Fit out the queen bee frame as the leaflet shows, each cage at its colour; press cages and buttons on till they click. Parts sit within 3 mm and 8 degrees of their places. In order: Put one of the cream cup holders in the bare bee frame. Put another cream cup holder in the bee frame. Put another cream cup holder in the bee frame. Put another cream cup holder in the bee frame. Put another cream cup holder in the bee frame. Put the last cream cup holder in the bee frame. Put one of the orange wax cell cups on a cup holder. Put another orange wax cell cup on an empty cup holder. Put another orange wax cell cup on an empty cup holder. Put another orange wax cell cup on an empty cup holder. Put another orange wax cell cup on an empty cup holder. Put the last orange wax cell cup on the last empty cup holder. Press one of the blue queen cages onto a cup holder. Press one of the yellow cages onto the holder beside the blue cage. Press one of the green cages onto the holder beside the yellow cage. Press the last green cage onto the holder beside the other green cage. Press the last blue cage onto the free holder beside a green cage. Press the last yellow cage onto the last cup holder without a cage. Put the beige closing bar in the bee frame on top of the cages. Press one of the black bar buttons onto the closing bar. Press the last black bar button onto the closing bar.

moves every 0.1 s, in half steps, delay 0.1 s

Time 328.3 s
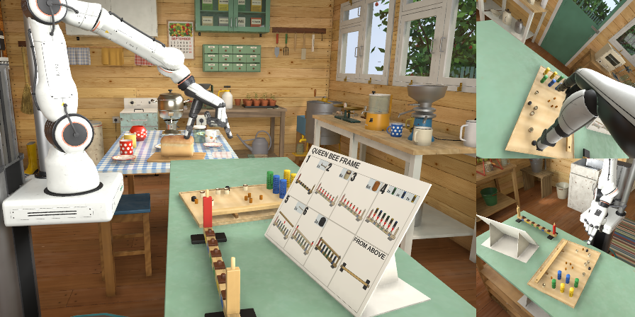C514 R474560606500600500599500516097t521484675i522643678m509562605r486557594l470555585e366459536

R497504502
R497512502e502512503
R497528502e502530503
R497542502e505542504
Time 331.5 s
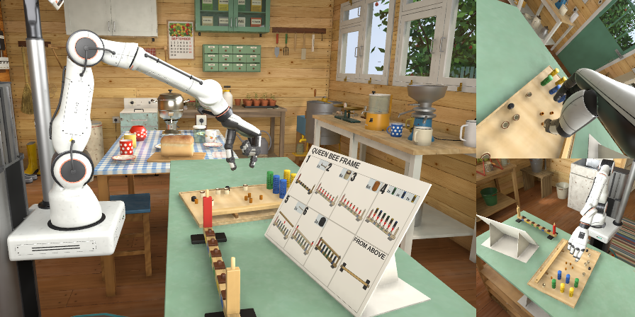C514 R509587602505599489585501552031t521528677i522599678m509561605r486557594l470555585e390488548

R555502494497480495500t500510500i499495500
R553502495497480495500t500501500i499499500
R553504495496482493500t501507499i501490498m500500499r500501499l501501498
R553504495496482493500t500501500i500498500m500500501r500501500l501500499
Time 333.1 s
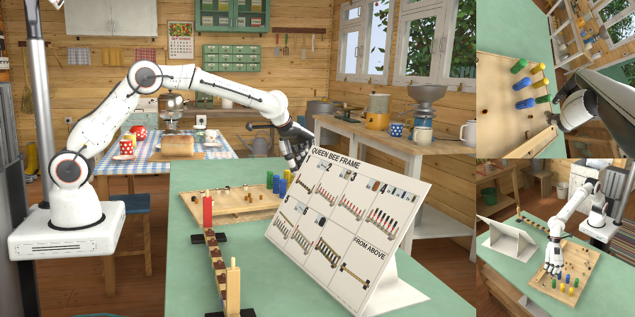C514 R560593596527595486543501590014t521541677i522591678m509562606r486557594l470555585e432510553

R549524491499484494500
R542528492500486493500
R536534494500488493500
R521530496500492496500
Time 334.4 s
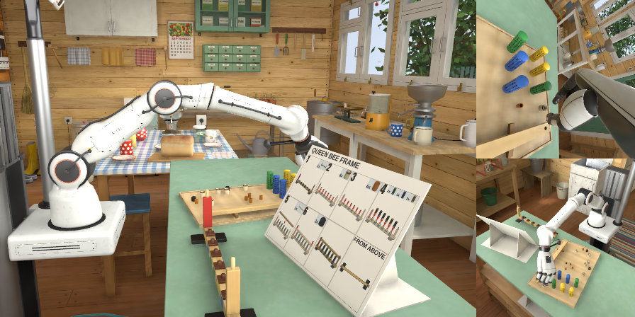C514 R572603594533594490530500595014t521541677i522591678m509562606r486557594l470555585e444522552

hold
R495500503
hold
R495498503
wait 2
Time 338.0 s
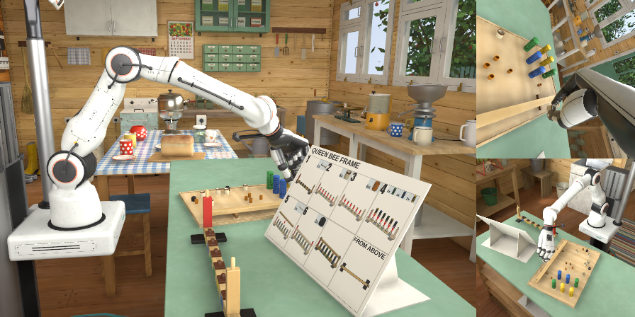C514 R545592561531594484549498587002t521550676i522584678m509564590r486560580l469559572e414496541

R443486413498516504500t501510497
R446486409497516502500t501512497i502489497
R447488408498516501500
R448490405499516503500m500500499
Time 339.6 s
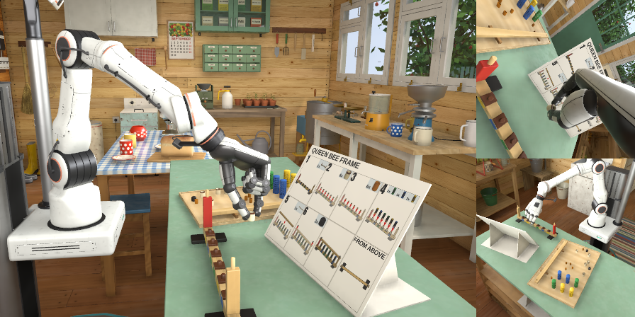C514 R508587476520594472583499556002t522551676i522584678m510564590r485561580l469559573e391489528

R469506397498516501500i503483494
R470508396498516501500
R473510399498516501500
R475512400498516501500t501515495i502485495r500500499
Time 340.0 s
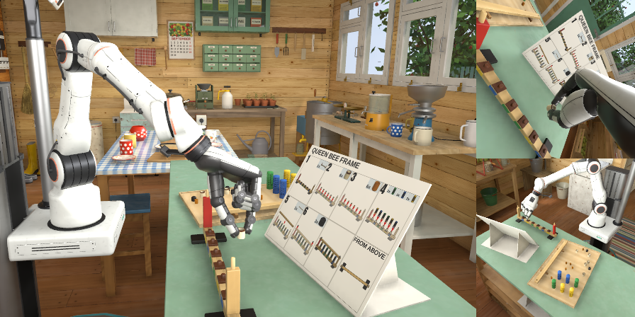C514 R502589453516594471589499545001t521551676i522584678m510564590r485561580l468560572e394491521

R475518400498514501500
R476522409497512499500
R481524425496512500500t501514496i502486496
R486526443496510500500
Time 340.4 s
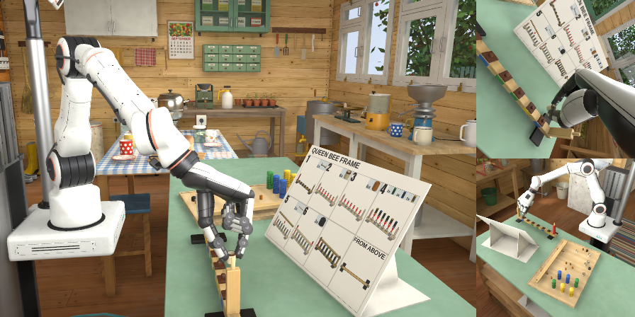C514 R498593433513594469593499537002t521551676i522584678m510564590r486561579l468560572e397495511

R491526466497506499500
R495522484t501512497i502486496
R498514497t501510497i502488496
R498506501t501509498i502490497
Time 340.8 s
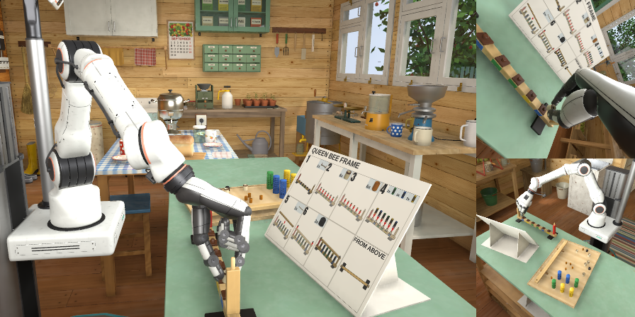C514 R497598428512594468594500534002t521551677i522584678m510564589r486561579l468560572e399497508

Rt500507498i501492498
Rt500506498i501493498
Rt500506498i500494498r500500501
Rt501504499i501495499m499500502r500499502l501499502
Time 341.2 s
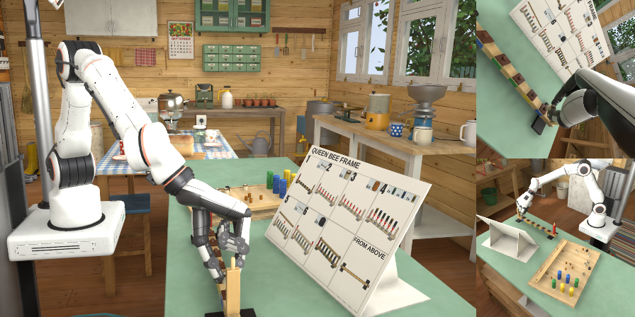C514 R497599428512594468594500534003t521550677i522584678m510564589r486561579l468560572e399497508

Rm499499503r500499503
Rt500507498i501493498r500500501
R498498501m501500500
Rt500505499i501494498m500501500
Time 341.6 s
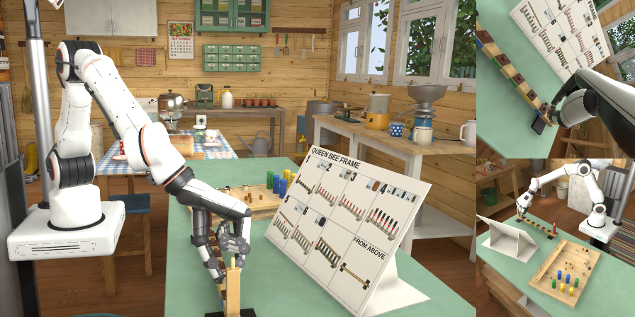C514 R497598428512594468594500534002t521550677i522584678m509563592r486560582l469559574e399497508

R499498503m500500501r500500501l501500501
Rt501506498
Rm499500500r499500500l501500500
Rm500500499r500500499
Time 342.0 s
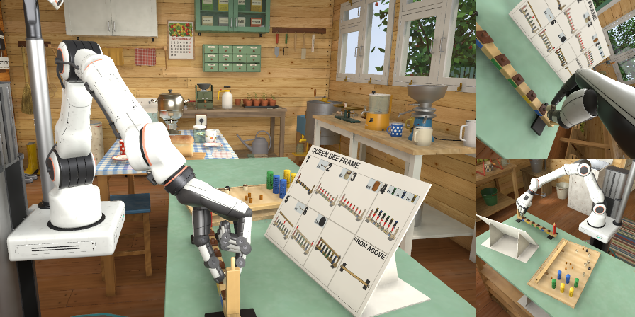C514 R497598428512594468594500534002t522550676i523585678m509563592r486560582l469559575e399497508

R497500499t501508498i501491497m500501499r500500498l500500499
R499504498t501511497i501488496m500501498
R501510497t501512497i502487496r500501498l500501499
R500516500t501514496i502487496l500501499
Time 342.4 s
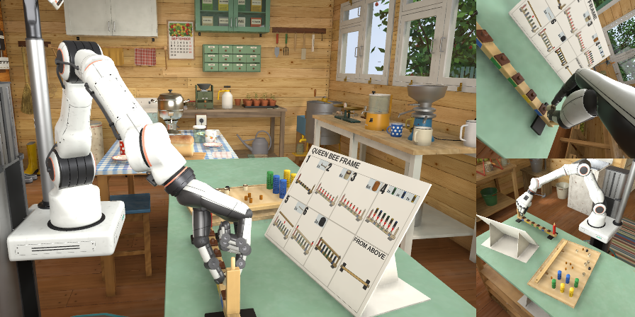C514 R497599427512594468594500534002t522550676i522584678m509564590r486560581l469559574e400497507

R498518501m500500499
R498518501t501512496i501488496
R498514501
R497512502t501511497i502489497
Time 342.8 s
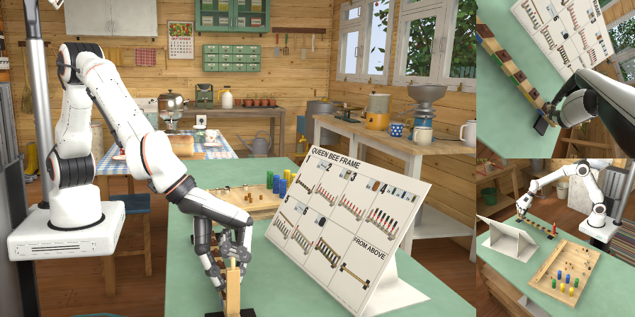C514 R498604427512594468594500534002t522550676i522584678m509564590r486561580l468559573e401498506

R497506502l501500499
hold
hold
Rt501508498i501492498
Rt500503499i500497499
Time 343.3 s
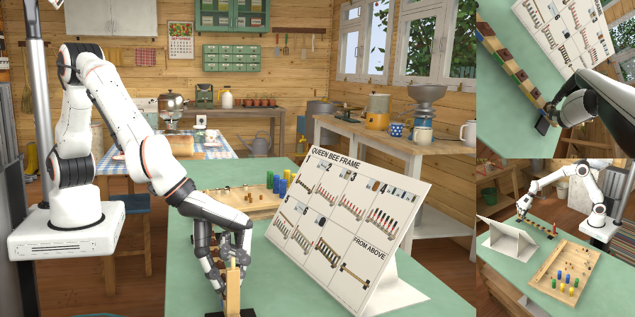C514 R497604427512594468594500534002t522550676i523584678m509564590r486561580l469559572e401498506

Rt500499500i500501500
Rt500499500i500501500
Rt500498500i500502500
R498498501t500498500i500502500
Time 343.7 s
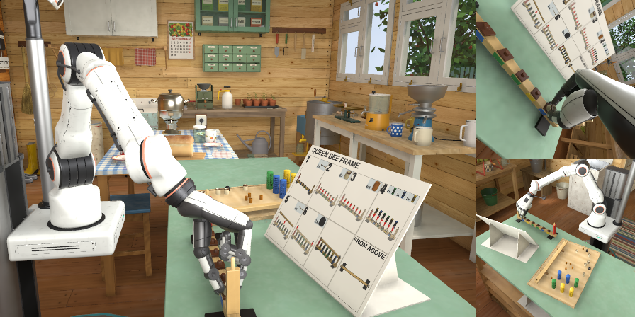C514 R497604427512594468594500534005t522548677i523586678m509564589r486561580l469559572e401498506

R499484503t500494500i499506500m500499502r500499502l500499502
R498470508t500493500i499506500m500501505r500500505l500499504
R498456527501496502500t500495500i499504500m500498509r500498505l501496506
R497454552504494502500m500499505r500495506l501498507
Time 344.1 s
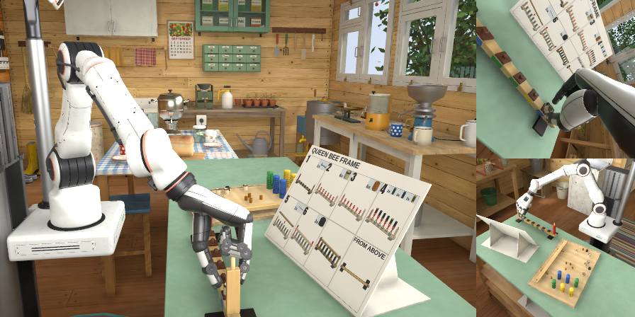C514 R498599429512594468594500535015t521541677i522592678m509563595r486560584l469557576e399496508

R498458577506490501500m500497507r500497506l500500505
R500464594506488501500m500498506r500498505l500500504
R501472603507488503500
R504478608508486505500m500500503r500500503l501500502
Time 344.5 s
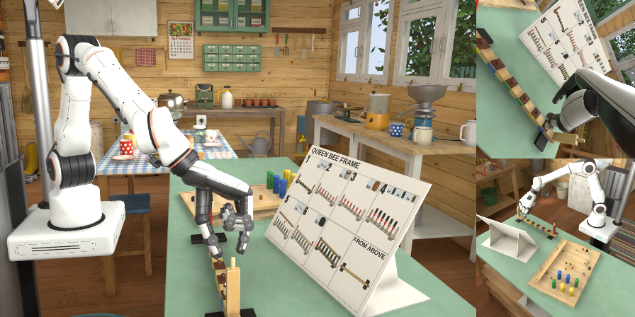C514 R498591449513595472591500542014t521541677i522593678m509560602r486556590l469556582e394491518

R503484607508486505500m500501502l501500502
R504486608509486504500r500501502
R505488610509486504500m499501502r500501502
R505492610508486505500l500499501
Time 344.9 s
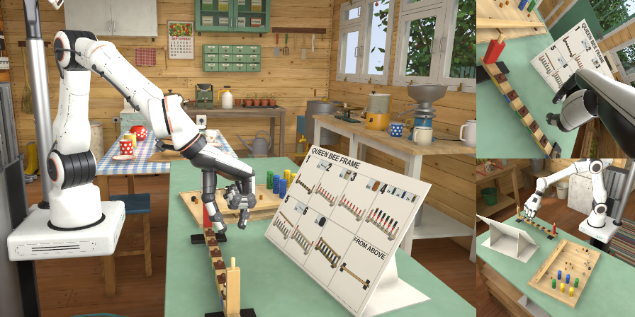C514 R499588472513597478586500551014t521541677i522593678m509561604r486557593l470556584e389488527

R502496609508486505500
R502496612509486504500
R501498610509486504500
R499500609508486505500
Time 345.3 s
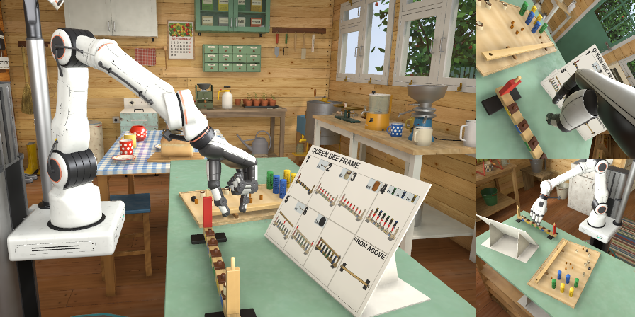C514 R499588496512598484580500560014t521541677i522593678m509561605r486557594l469555585e385487533

R496502611508486505500
R492502609508486505500m500501500
R491504610508486505500
R488506609508486505500
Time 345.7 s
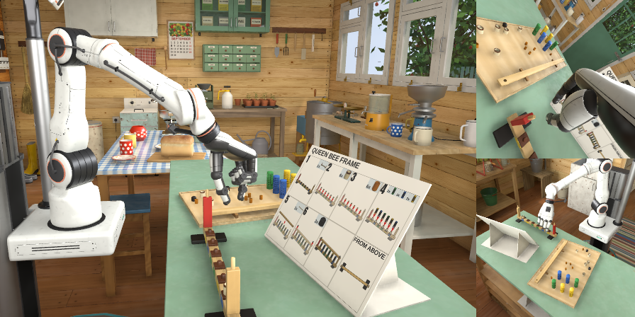C514 R498588519509599489573501568015t521541677i522593678m509562605r486557594l469555585e381486538

R482510610508486505500
R478512608508486505500
R473512604508486505500
R468514604509486506500
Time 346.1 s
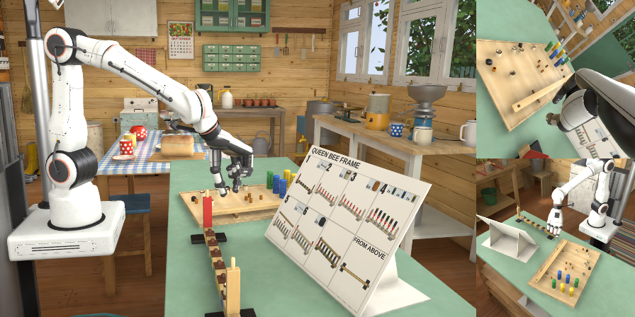C514 R494591543506600493566501575015t521541677i522593678m509562605r486557594l469555585e377486540

R463520603509488506500
R456524600508488505500
R452528593507488503500
R454532585505488504500
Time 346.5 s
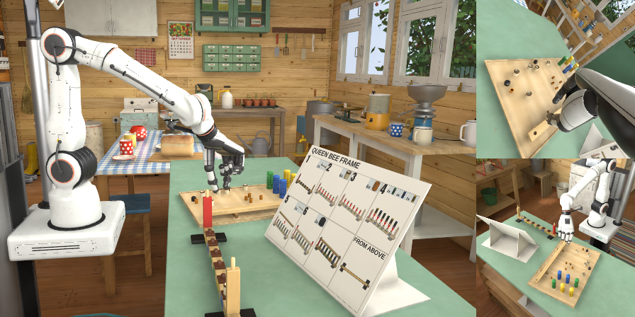C514 R484596564503600497559501581015t521541677i522593678m509562605r486557594l469555585e374486541

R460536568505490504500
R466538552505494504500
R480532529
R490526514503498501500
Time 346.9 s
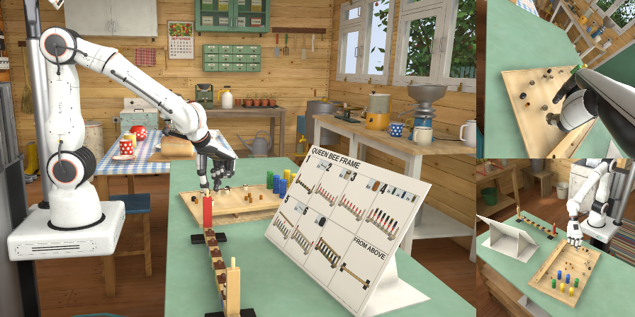C514 R478603575500600499555501584015t521541677i522593678m509562605r486557594l469555585e374486541

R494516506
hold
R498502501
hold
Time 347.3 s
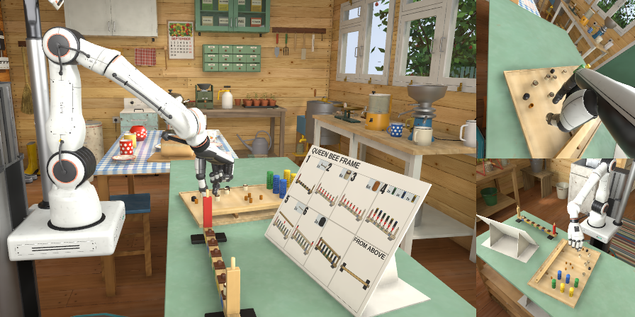C514 R477606576500600500554500584015t521541677i522593678m509562605r486557594l469555585e376486541

hold
hold
R502496511
R508492524
R512488538
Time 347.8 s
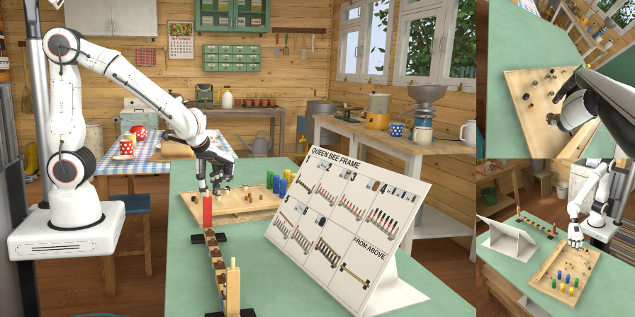C514 R478605577500600500554500584015t521541677i522593678m509562605r486557594l469555585e376486541

R514488545
R515492547502500499500
R513500544
R509508530
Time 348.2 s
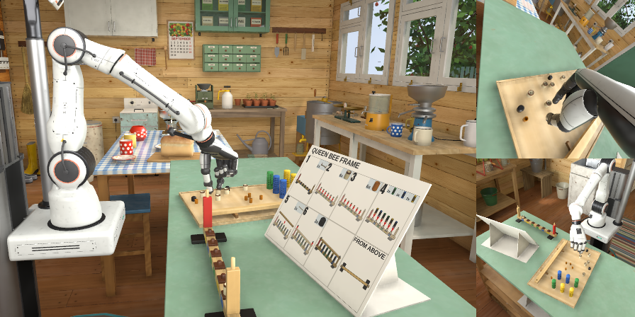C514 R482603586500600500554501584015t521541677i522593678m509562605r486557594l469555585e380486542

R502512515
R500510504
R497506502
R497502502
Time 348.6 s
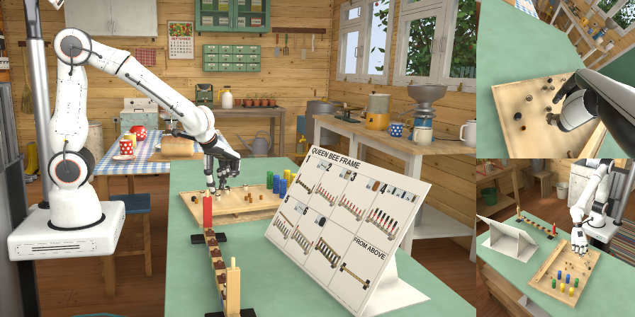C514 R483606589500600500554500584015t521541677i522593678m509562605r486557594l469555585e382486543

hold
hold
R500512504
R500522507500498500500
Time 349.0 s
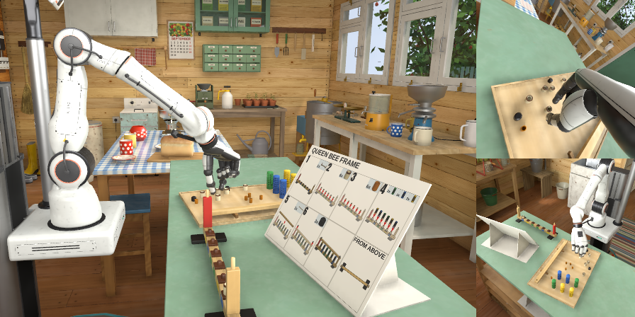C514 R483606589500600500554500584015t521541677i522593678m509562605r486557594l469555585e383487543

R500526507
R499522506
R498518504
R497512502
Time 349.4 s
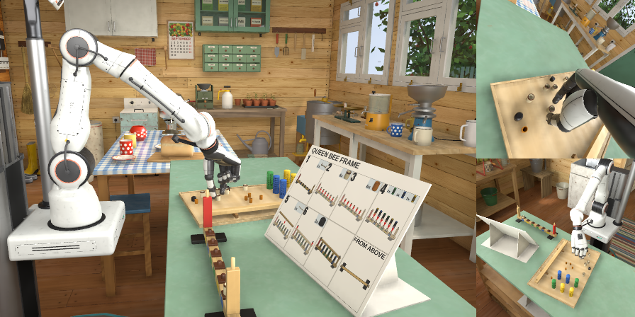C514 R483611590500600500553500585015t521541677i522593678m509562605r486557594l469555585e387487544

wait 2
R498500501
hold
R498500501
hold
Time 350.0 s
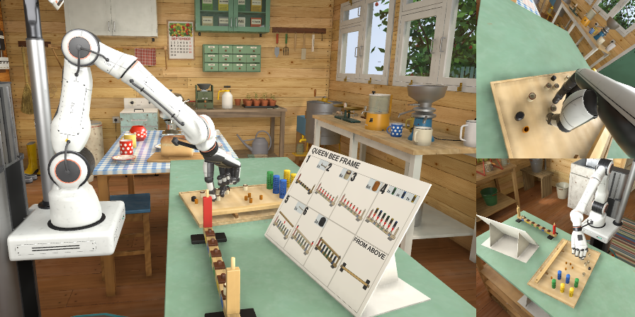C514 R483612590500600500553500585015t521541677i522593678m509562605r486557594l469555585e387487544

Rt500505500i500494500
hold
Rt500505500i500493500
Rt500505500i500495500
Rt500501500i500498500
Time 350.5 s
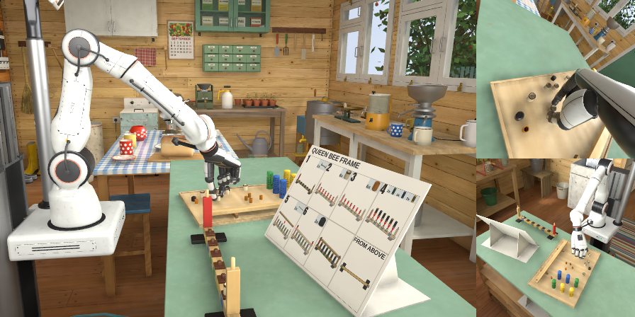C514 R483612590500600500553500585005t522547677i522585679m509562605r486557594l469555585e387487544

Rt500507498i501491497m500500499r500500498l501500499
Rt501515495i503483494m500500495r500500496l501501496
R498500501500502500500t501518495i503482494r500500496
R497492499m500500495r500500496l501501496
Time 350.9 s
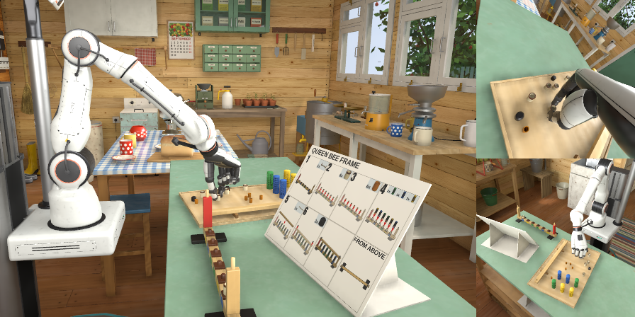C514 R483612590500600500554500584002t522549676i523582678m509562601r486557591l470556582e387487544

R497480499t502518494i503483494m500500496r500500496l501501496
R492466491t501515495i502485495m500500496r500500496
R482454476499502498500t501513496i502487496m500500496r500501496l500501497
R471450457500504500500t501511497i502488496m500500496r499501496l500501497
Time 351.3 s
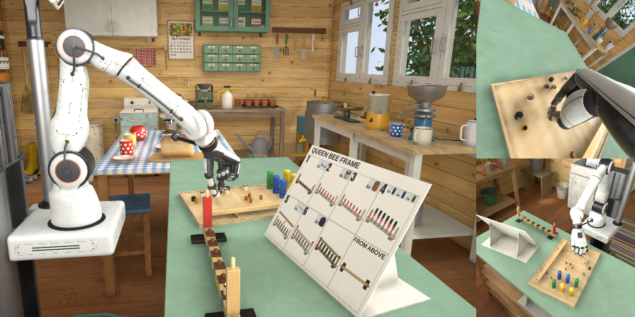C514 R481605587501600500555499584002t522549676i522583678m509563597r486557586l470557577e380486542

R461452437500506500500t501510497i502489496m500500496r499501496l500501497
R456458422498508501500t500509498i501490497m500500496r499501496l500501497
R455464413499510503500i501491497m500500496l500501497
R457470409498510504500t500510497i501490497m500501496r500502498
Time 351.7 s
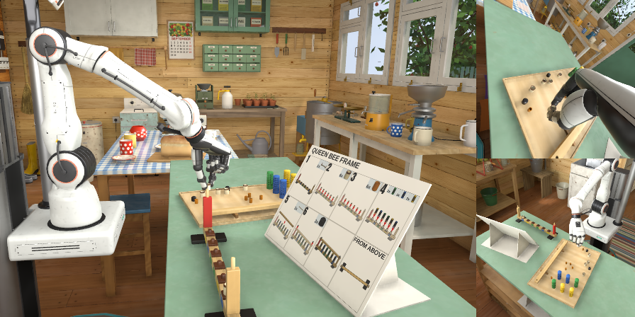C514 R473596571502600502560497580003t522548677i522583678m509563592r486558581l469559573e363487541

R461474404498508504500
R465478402498508504500t501509497i502492497r500502499
R471480400496510505500t500508498
R476484397496510505500t501509497i502491497
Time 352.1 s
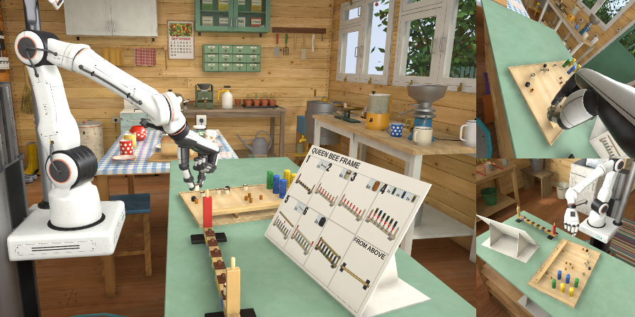C514 R466590550502600502565497576004t522548676i523583678m509564589r486560580l469559572e354488546

R482486396496510505500t501513496i501487496
R488488394496510505500t502517494i502483494
R493488394495510503500t502518494i503481493
R499492392497510502500
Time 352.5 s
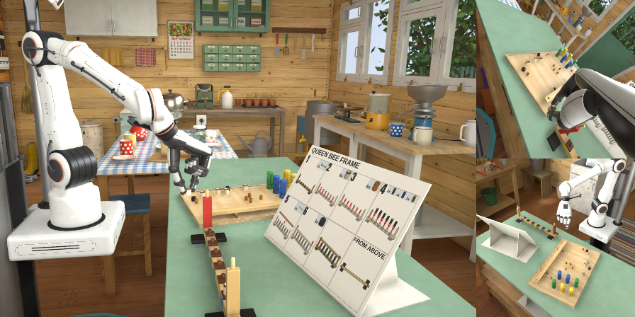C514 R464587527501600501571498570002t522550676i523583678m509564589r486561580l469559572e359487549

R504494394498510504500
R510496395498510504500i503481493
R515496396497512502500t501518494
R520498393496512500500
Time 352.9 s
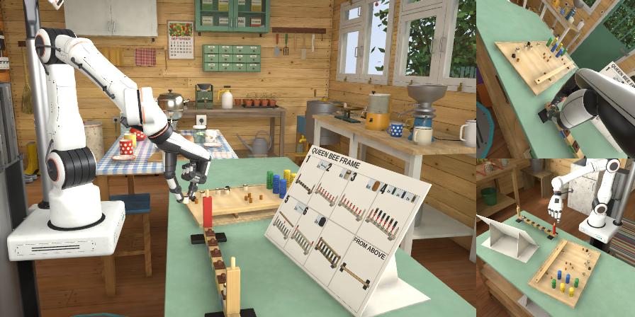C514 R466586503501600501576499564002t522550676i523583678m509564589r486561580l469559572e371486543

R525500397497510502500
R530504397497510502500
R535506398497510499500
R537506401497510499500
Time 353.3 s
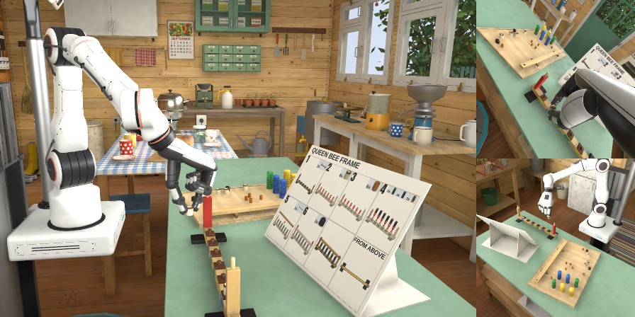C514 R473586481500600501581499559002t522550676i523583678m509564589r486561580l469559572e383487529

R541508404497512499500
R545514406496512498500
R547516405496510498500
R549520408496510498500
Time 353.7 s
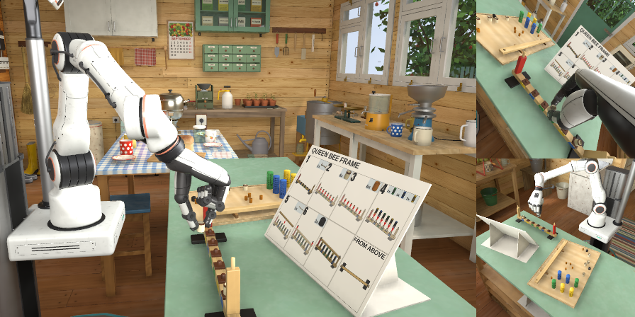C514 R483588460499600501585500552002t522550676i523583678m509564589r486561580l469559572e394493514

R550526414496510498500
R543534429496508498500
R533536444496506498500
R522534463496504498500
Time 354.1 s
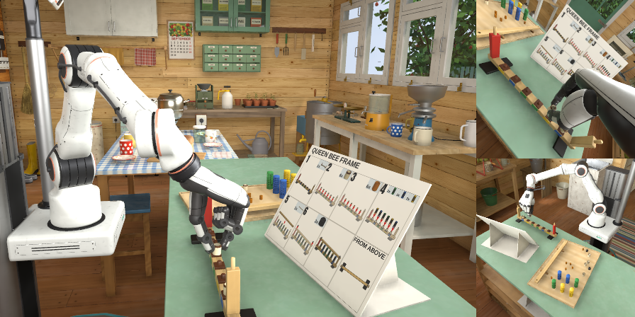C514 R493595444499600501588500547002t522550676i523583678m509564589r486561580l469559572e404501502

R510530482
R504522495498502497500
R502512499
hold
